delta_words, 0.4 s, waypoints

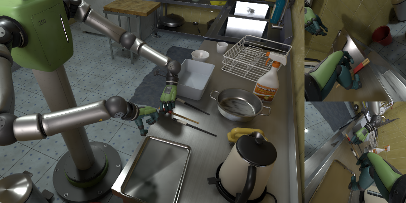R -16 649 579, 38 91 -18, 46 -2 89, 25, tips 17 19 107, 16 74 108, 6 44 74, -10 40 66, -21 39 60. L 72 755 796, 20 97 -15, 51 2 86, 24, tips 16 -20 106, 17 -74 107, 6 -44 74, -10 -40 66, -21 -39 60. Camera 1564, -1 65 76, 100 2 0

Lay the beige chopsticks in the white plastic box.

R right 0 close 1t500500500i501501500m500500500r500500500l501500499 L down 16 open 1t500500500i500500500m500500499r500500500l500500500
